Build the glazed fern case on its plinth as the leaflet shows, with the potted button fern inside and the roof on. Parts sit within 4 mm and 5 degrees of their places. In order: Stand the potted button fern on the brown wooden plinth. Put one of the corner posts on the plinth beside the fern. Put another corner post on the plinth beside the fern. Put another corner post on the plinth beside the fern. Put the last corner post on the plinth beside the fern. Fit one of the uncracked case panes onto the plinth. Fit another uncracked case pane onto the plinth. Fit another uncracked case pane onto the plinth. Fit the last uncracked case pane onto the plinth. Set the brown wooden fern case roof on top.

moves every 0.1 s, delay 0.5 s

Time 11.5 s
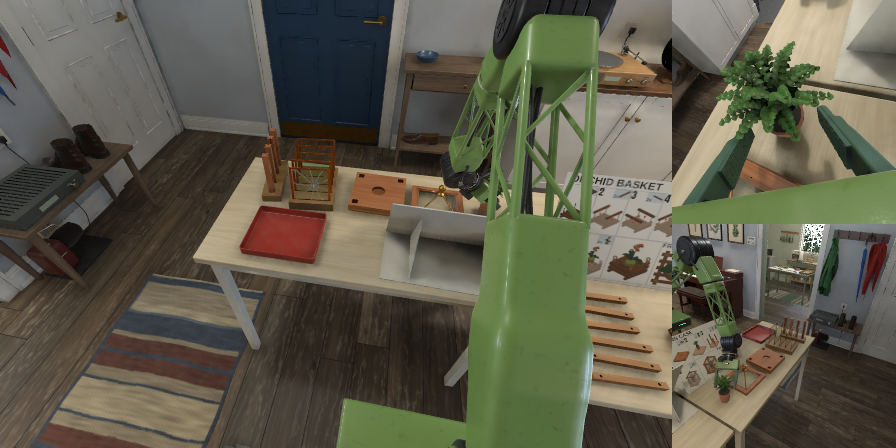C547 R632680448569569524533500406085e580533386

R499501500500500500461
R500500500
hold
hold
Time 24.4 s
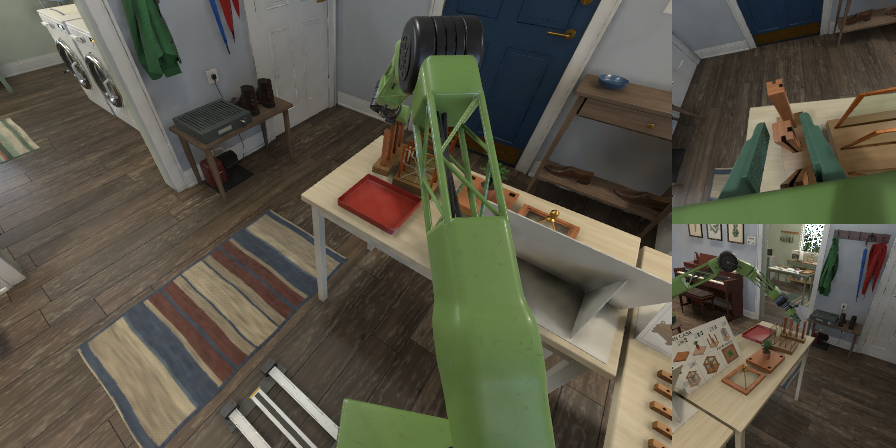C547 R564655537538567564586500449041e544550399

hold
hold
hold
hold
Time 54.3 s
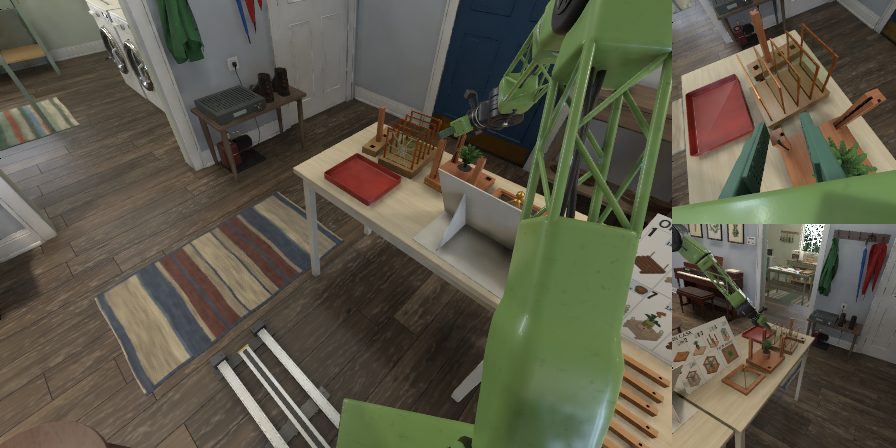C547 R591642496472570566588491546040e585519372

R481500530500519498500
R481499530501520498500
R481499530501520499500
R480498530501519500500
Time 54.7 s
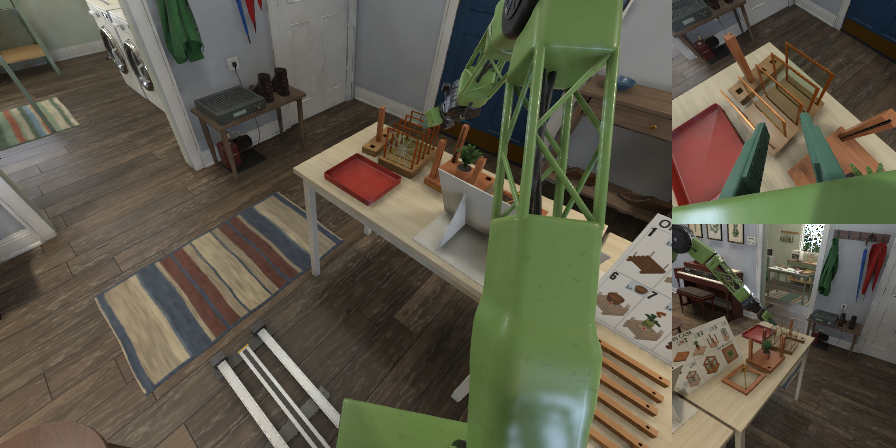C547 R582642510494570571597487521040e571522378

R479500530501519501500
R478500531502519501500
R477500531502519502500
R475500533503519503500
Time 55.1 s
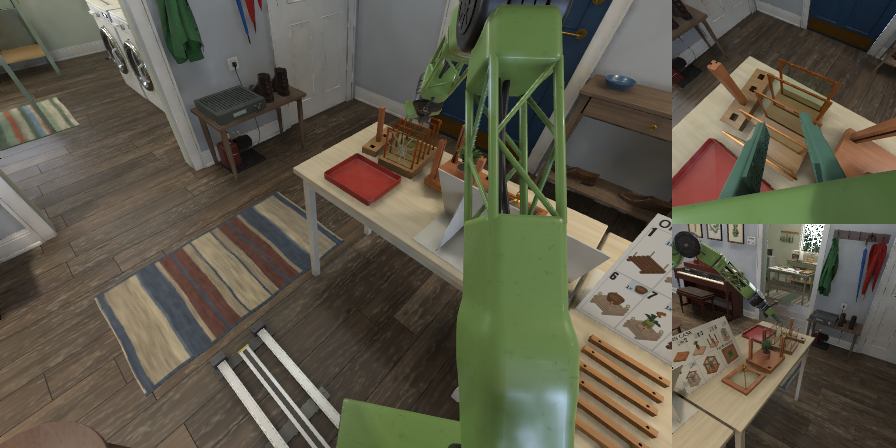C547 R573642523516570570599485493040e558529386

R473501535504517504500
R471501537504516504500
R474500533505513504500
R478501526505508503500
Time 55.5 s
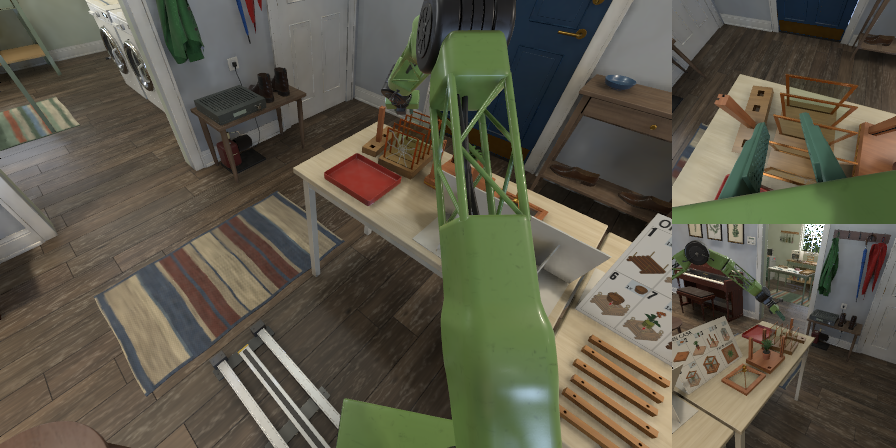C547 R564642536533569565593488466040e546541394

R487499517504504502500
R495500508502502501500
hold
hold
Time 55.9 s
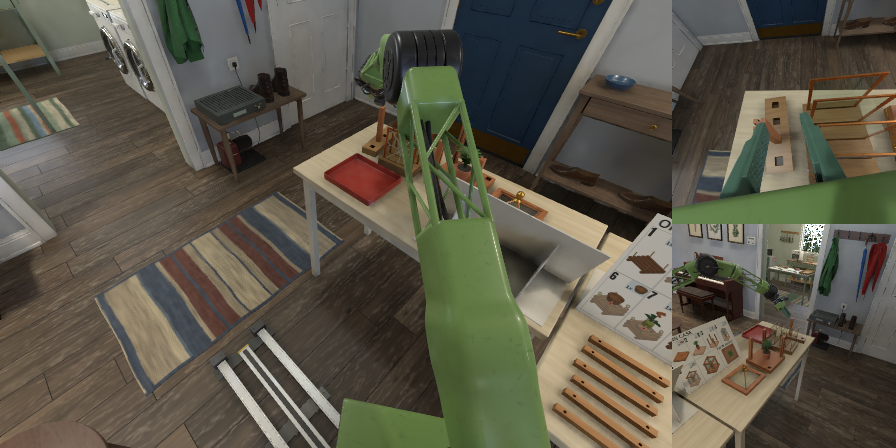C547 R552642550543568559583496444040e536560404

hold
R503513505
R505526509
R506532510
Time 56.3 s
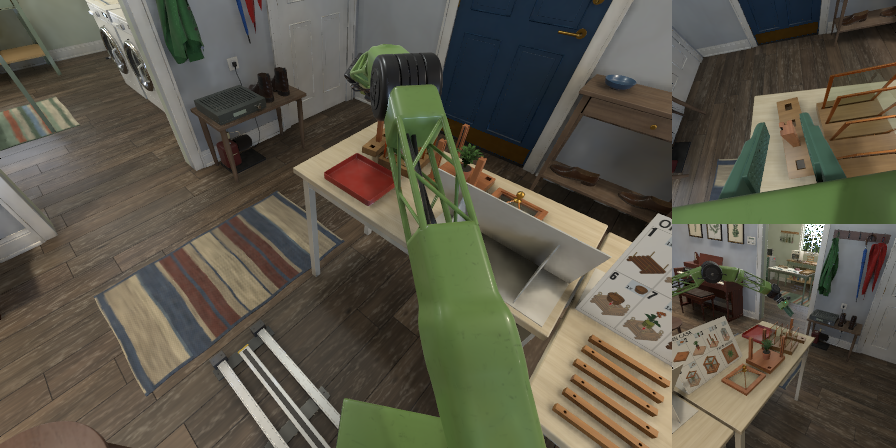C547 R548642555544567560581500441040e533567407

R505524506
R503512504
hold
hold
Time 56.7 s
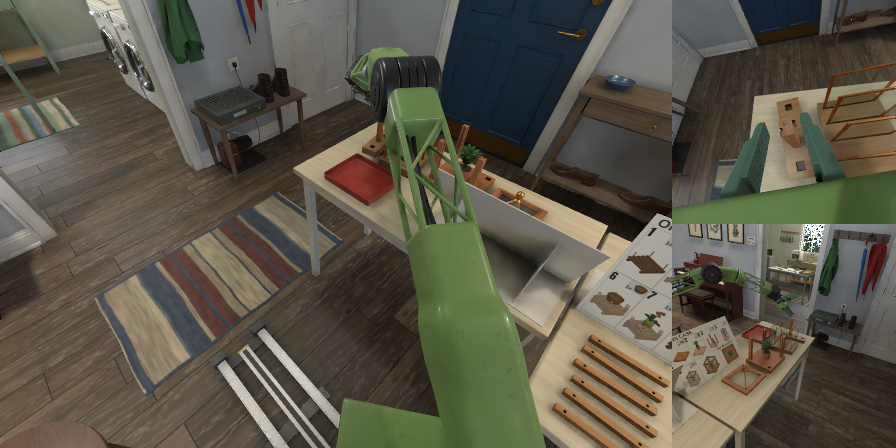C547 R549648557544567560581500441040e534571409

R500499499500500500460
hold
R500500500
hold
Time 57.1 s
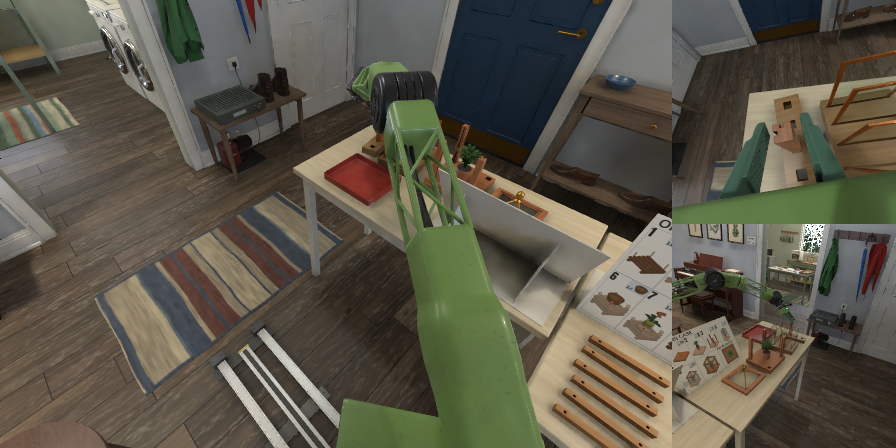C547 R551655559544567560581500441040e534577411

hold
hold
hold
hold
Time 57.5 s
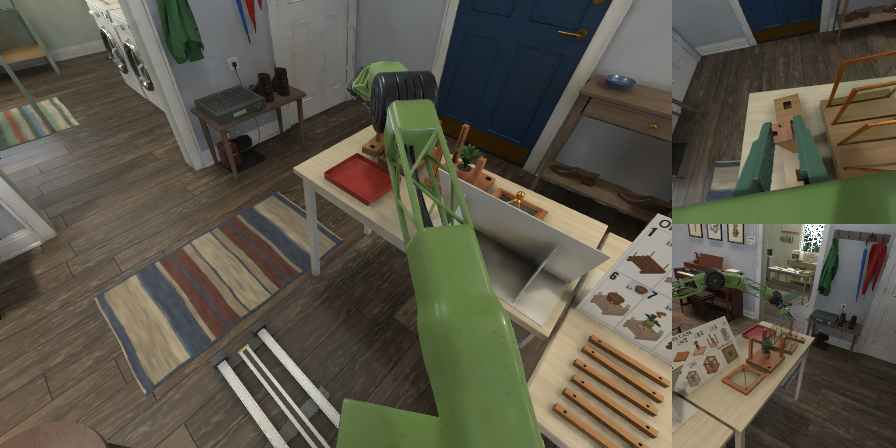C547 R551654559544567560581500441020e534576411

R500488500
R500475500
R500463500501500500500
R500462501502500500500
R500466501504500501500
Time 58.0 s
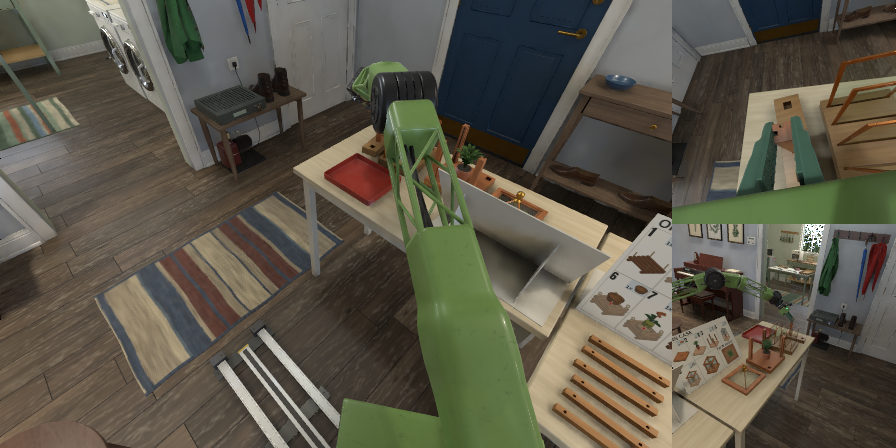C547 R551654559544567560581500441019e534576411

R499474501505500501500
R500487501504500500500
hold
R500500500
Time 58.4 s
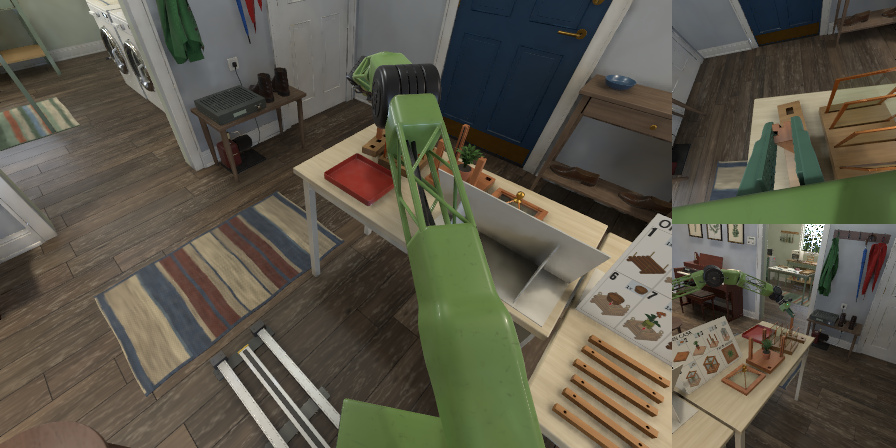C547 R551641559544566561581501441019e535570409

hold
B500502499
B505509489
B515520472
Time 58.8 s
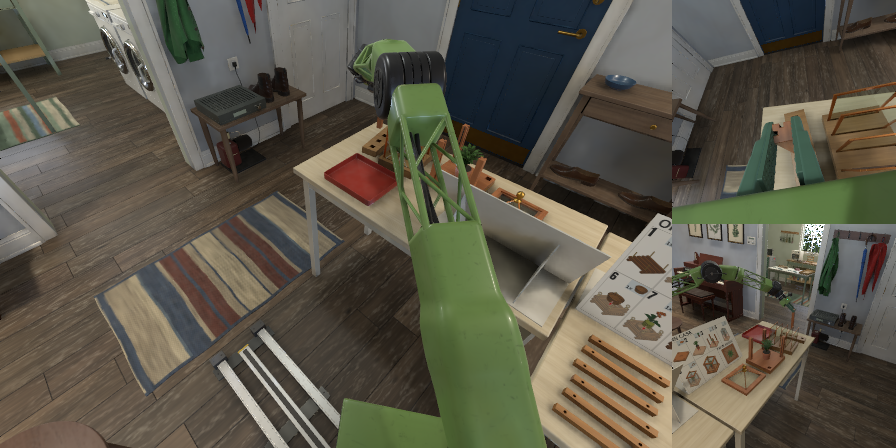C547 R551634559543563564581505441019e535566407

B522533455
B525541446
B524540448
B517533458
B509519476
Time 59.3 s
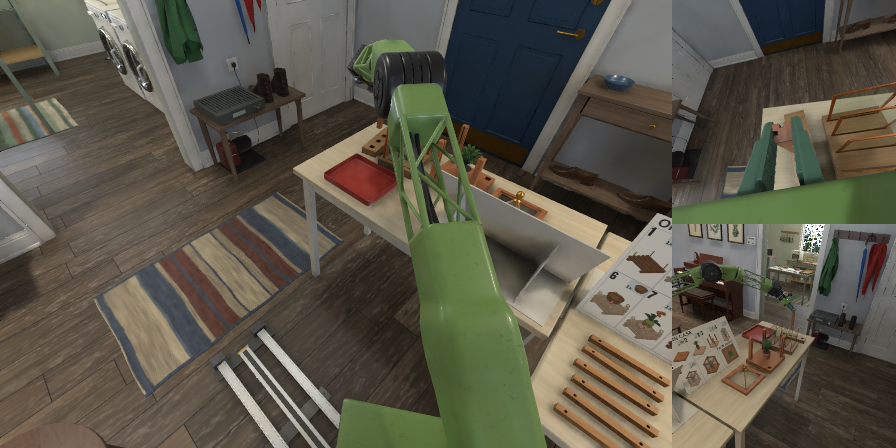C547 R550633559543563564581504441019e536566409

hold
hold
hold
hold
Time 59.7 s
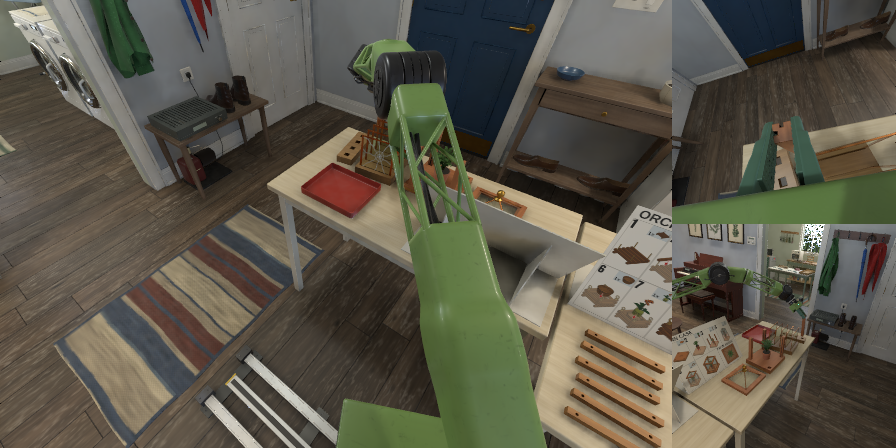C547 R551635559543564564581504441019e536566408

R500501500
hold
hold
hold
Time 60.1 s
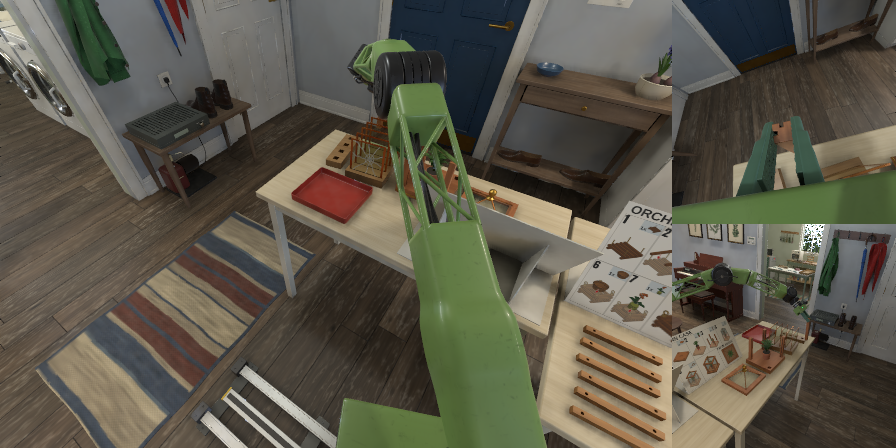C547 R550634559543563564581504441019e535566407

R511500490499496498500
R522501481498492497500
R530499475498487496500
R529502474498483496500
R528502474498482497500
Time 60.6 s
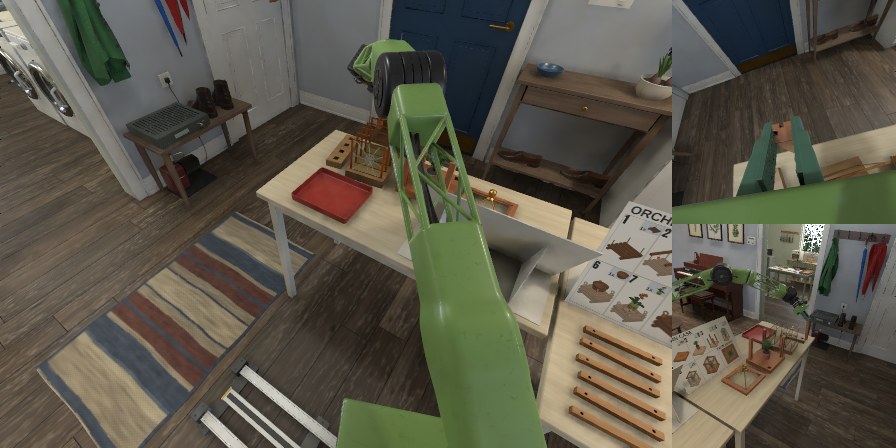C547 R550634559543563564581504441019e535566407

R525500476499482498500
R522502479500481499500
R521501479500481500500
R519501479500481501500
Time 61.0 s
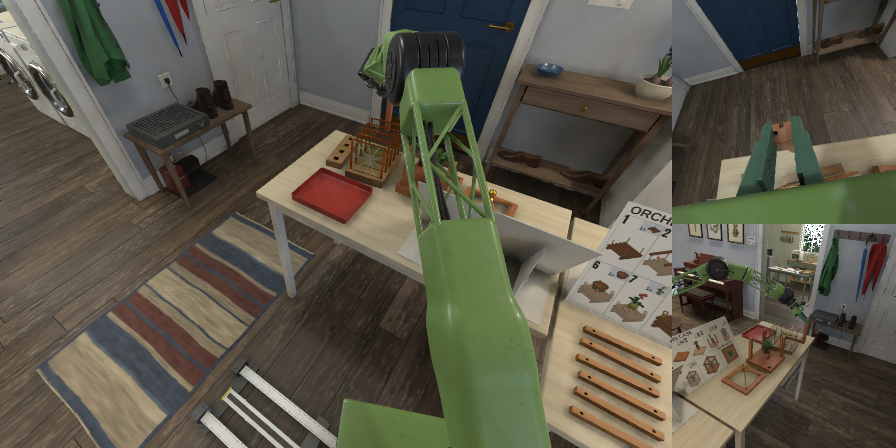C547 R560635551537562569589499454019e544549399

R518501480501481502500
R518502480501481502500
R518502480501481502500
R517502480500481503500
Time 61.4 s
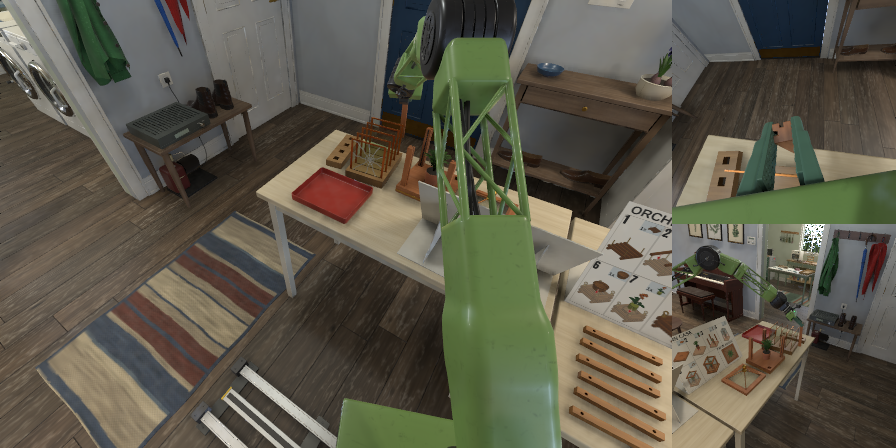C547 R570635541519562576598495479019e557537392

R517502480500481503500
R518501479500481503500
R518500480501481503500
R519500480501482504500
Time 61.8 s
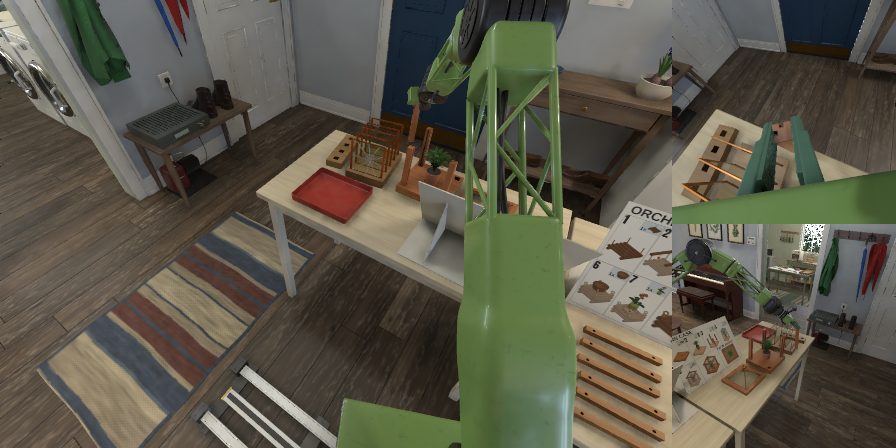C547 R578635533496561579600497507019e570532387

R519501479500482504500
R520500478500481503500
R522501477499481503500
R524501474499481504500
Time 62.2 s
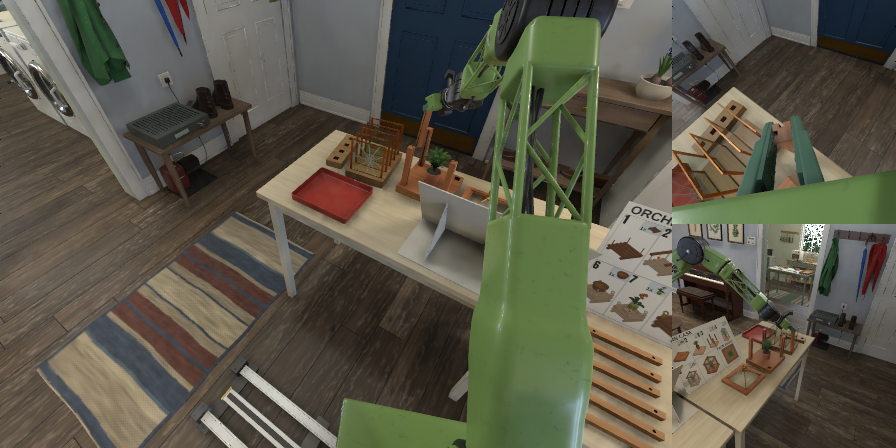C547 R585636523472560575594501534019e583531384

R527501472499481504500
R531501469498483503500
R535503467497485503500
R537506467498490502500
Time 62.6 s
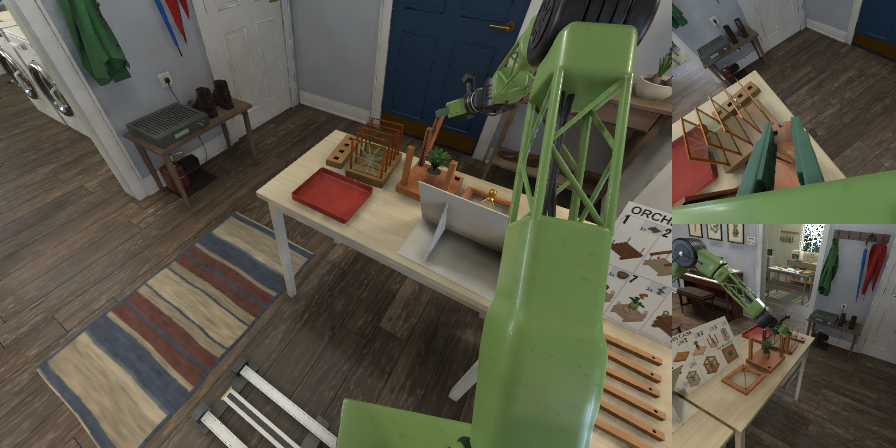C547 R593636513450558564581505558019e597534382

R536511470499495501500
R523516481
R511520493
R502515500
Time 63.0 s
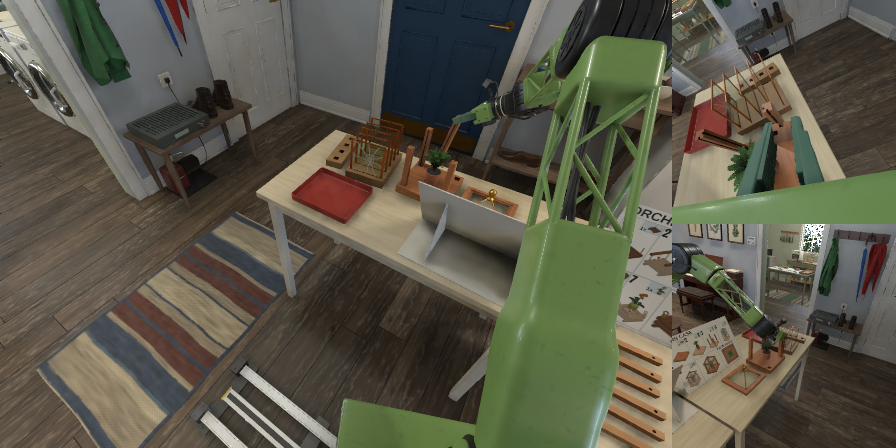C547 R605637500433557548563510577019e610539380

R501505500
hold
hold
hold
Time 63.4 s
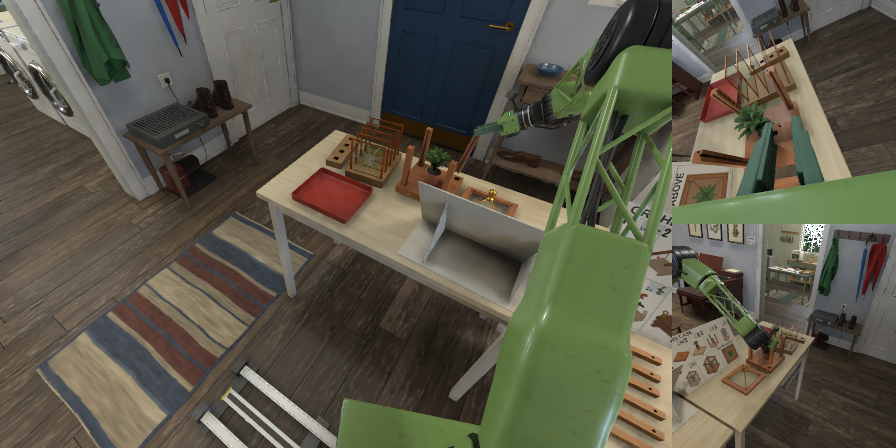C547 R617642489429557542558513581019e618542378

hold
hold
hold
R501499500
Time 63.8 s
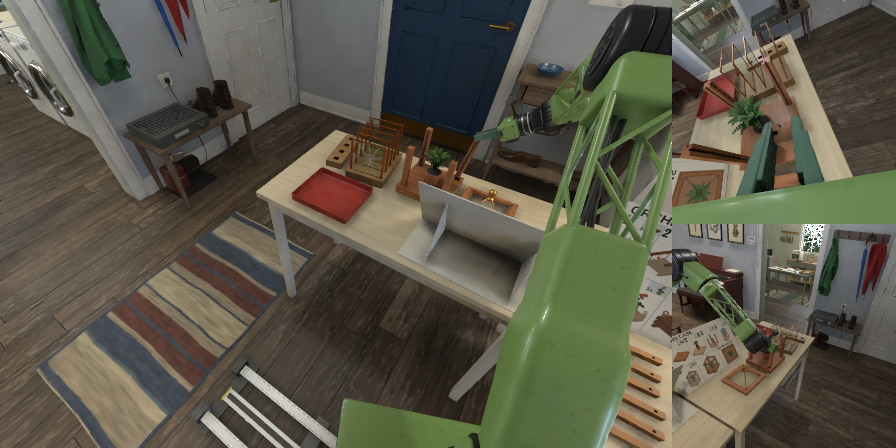C547 R618645489429557542558512581019e619542379

hold
R500500500
hold
R499501500
R499503498
R498505498
R499505499
R501504500
R504503501
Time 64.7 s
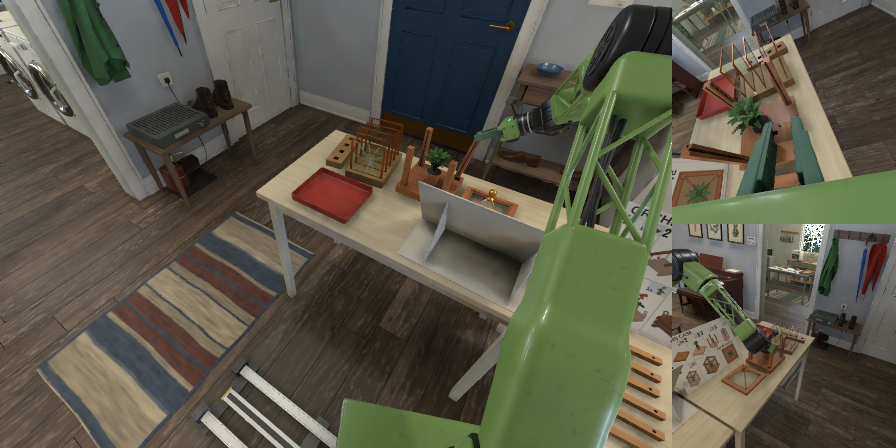C547 R618645489429557542558512581019e619542379

R503502501
R499503500500500498500
R492505498501500494500
R486506497502500489500
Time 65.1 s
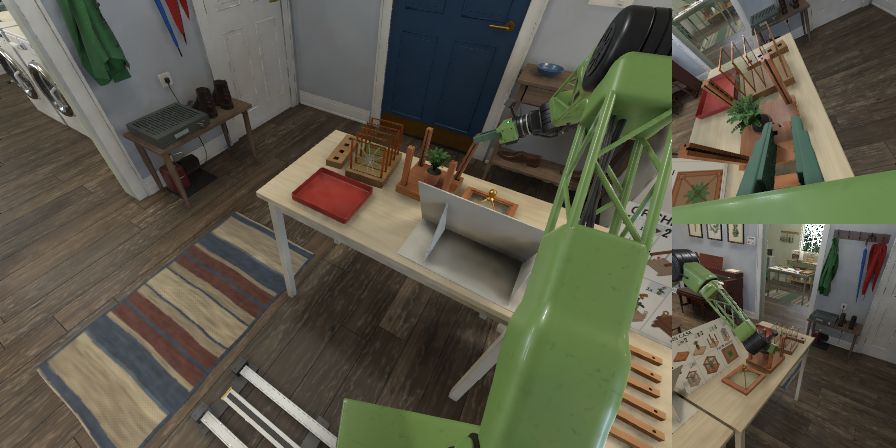C547 R617647488429557542558513581019e619543379

R484507497502500488500
R487509498501500490500
R492508499500500494500
hold
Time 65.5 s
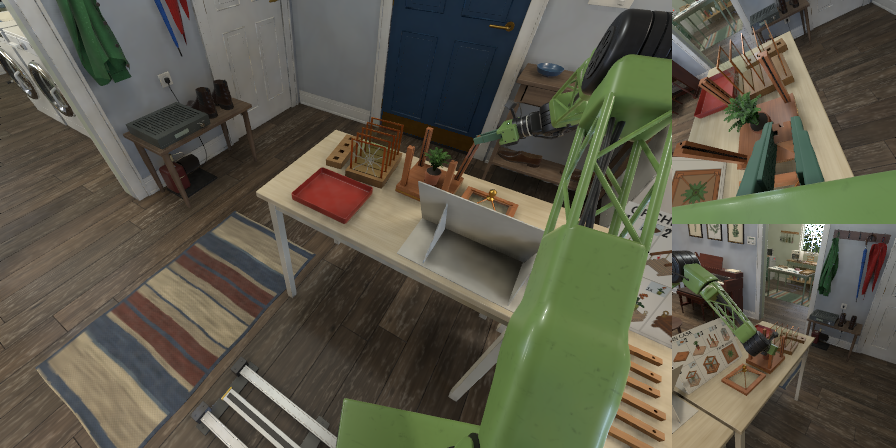C547 R618648488430558542558511581019e618542379

R499501500
hold
hold
hold
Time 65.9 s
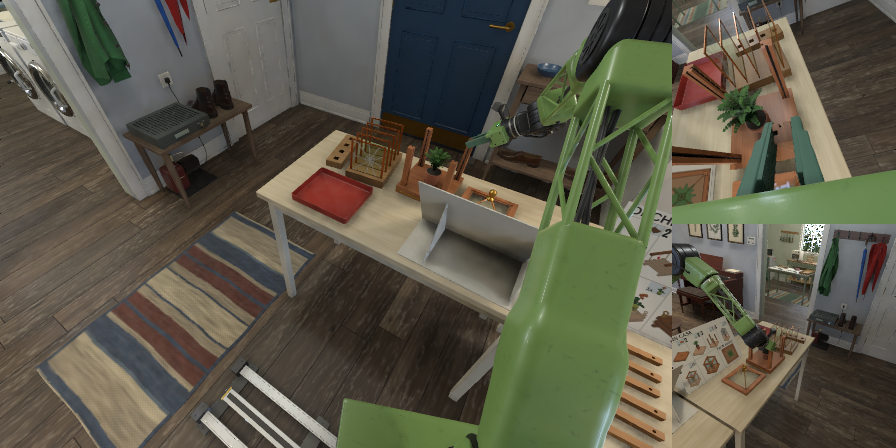C547 R612651488440567543559501581019e611537378

hold
R500501499
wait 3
R499501500500500500521
hold
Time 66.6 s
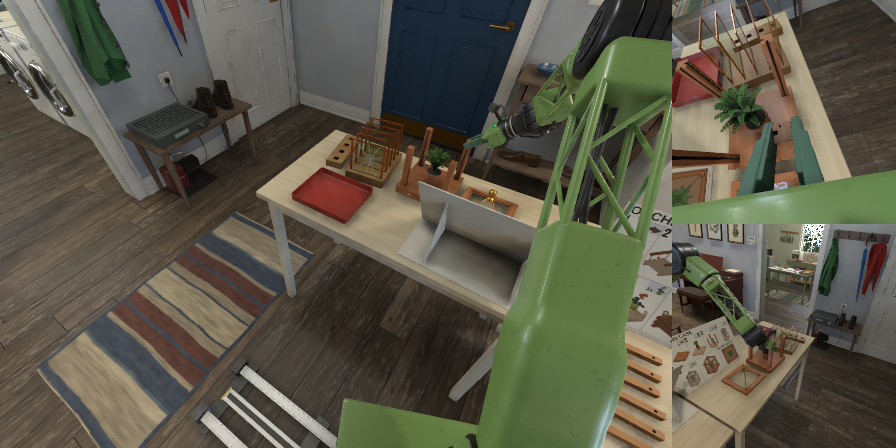C547 R611652488440568543559500581019e611537378

hold
hold
R501500500
hold
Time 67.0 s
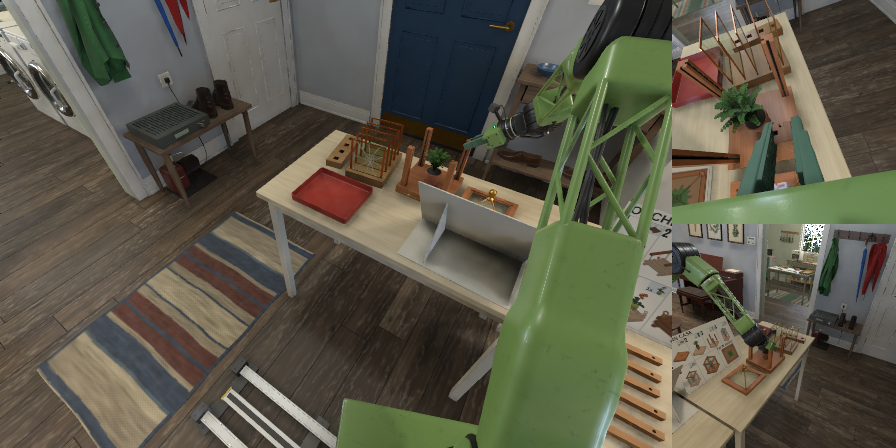C547 R611652487440567544559499581020e611537378

R500491500
R499473500
R494467501
R486476505
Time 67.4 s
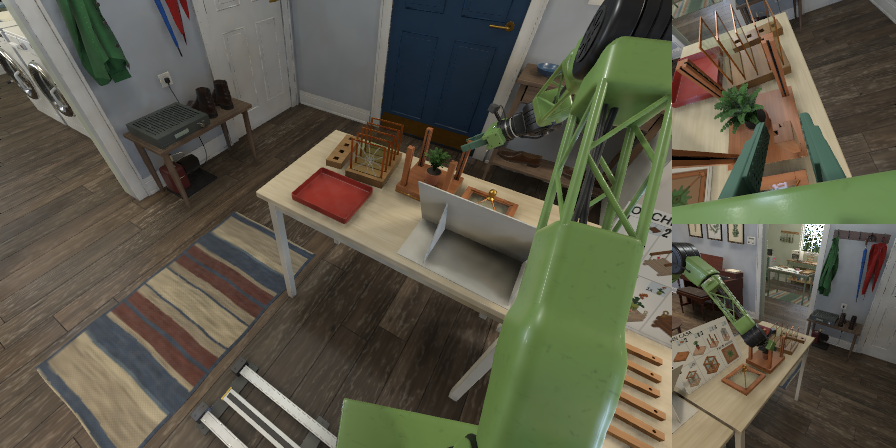C547 R611652487440567544559500581040e611537378

R474490511
R463495515500499500500
R455496516500498500500
R454497517500498500500
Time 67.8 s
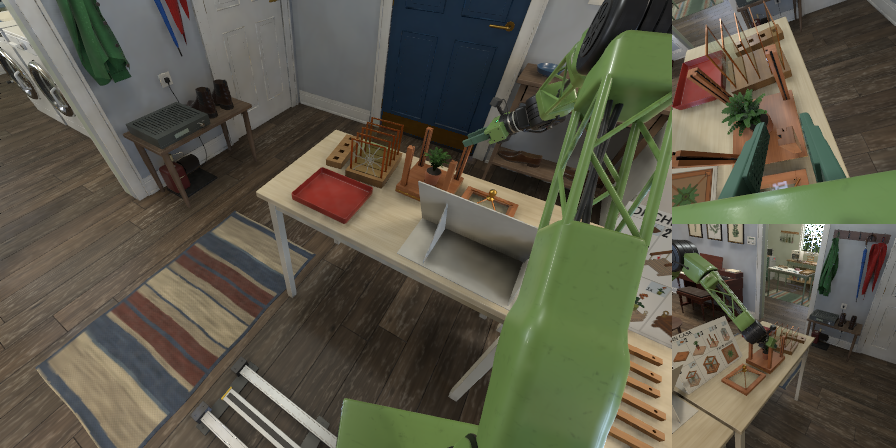C547 R610643488440567544559499581040e609532376

R454498517500498500500
R454499517500497500500
R453501516500496500500
R453502516500496500500
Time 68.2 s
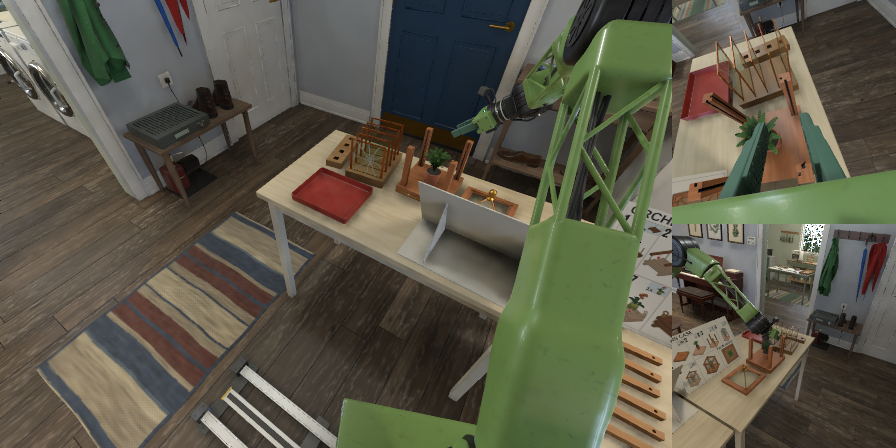C547 R596640493440567543558500582040e600531378

R453504517500496499493
R454506517500497499500
R454507517500498500489
R455507516500498500500
